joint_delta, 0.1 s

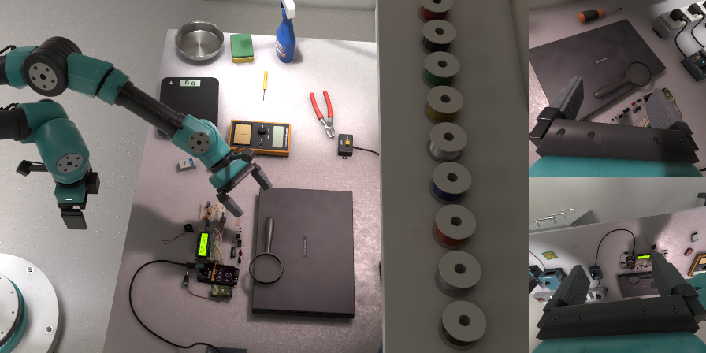R joints -19 22 101 -21 65 30, 571 -185 367, 0 0 -100, 0 100 0, 94. L joints -13 70 48 31 19 120, 919 -22 157, 65 -54 -53, -64 -77 0, 94. Camera 948 -1023 1694, 0 57 -82, 100 3 2

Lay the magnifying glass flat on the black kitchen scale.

L500546445491505516500
